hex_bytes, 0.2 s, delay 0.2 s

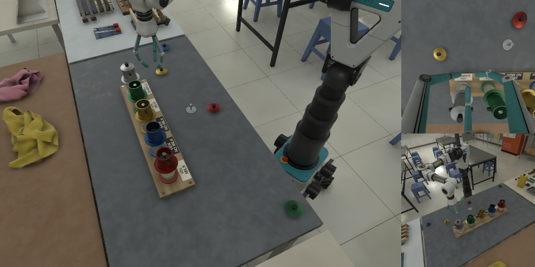R -212 702 940, -1 100 0, -13 0 -99, 41, tips 0 -27 199, 23 13 200, -23 13 199. Base. Camera 860, -1 78 62, 100 2 0

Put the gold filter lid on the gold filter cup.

7C263194B800800800C48800800800800800800800800800800800800
